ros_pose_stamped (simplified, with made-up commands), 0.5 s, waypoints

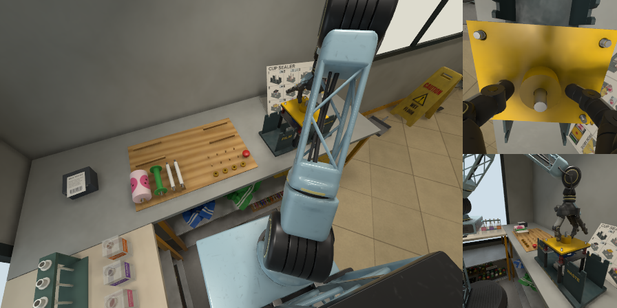R 648 -456 233, 0 0 -100, 100 9 -1, 70, tips 0 -47 176, 30 125 157, 0 46 178, -30 124 157. Base. Head -19 53. Camera 10 179 887, 57 -20 -80, -33 -94 0
pose: {position: {x: 0.6484, y: -0.4557, z: 0.2334}, orientation: {x: -0.675, y: -0.738, z: 0.003, w: 0.001}}
gripper: {position: 0.0697}
thumb: {thumb_x: 0.0000, thumb_y: -0.0473, thumb_z: 0.1756}
index: {index_x: 0.0303, index_y: 0.1245, index_z: 0.1572}
middle: {middle_x: 0.0000, middle_y: 0.0457, middle_z: 0.1781}
ring: {ring_x: -0.0303, ring_y: 0.1245, ring_z: 0.1571}
base: {forward: 0.0000, left: 0.0000, turn_left: 0.000}
head: {pan: -0.335, tilt: 0.927}

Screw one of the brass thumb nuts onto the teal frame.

pose: {position: {x: 0.6489, y: -0.4562, z: 0.2603}, orientation: {x: -0.675, y: -0.738, z: 0.003, w: 0.000}}
gripper: {position: 0.0703}
thumb: {thumb_x: 0.0000, thumb_y: -0.0477, thumb_z: 0.1757}
index: {index_x: 0.0303, index_y: 0.1239, index_z: 0.1581}
middle: {middle_x: 0.0000, middle_y: 0.0455, middle_z: 0.1782}
ring: {ring_x: -0.0303, ring_y: 0.1247, ring_z: 0.1569}
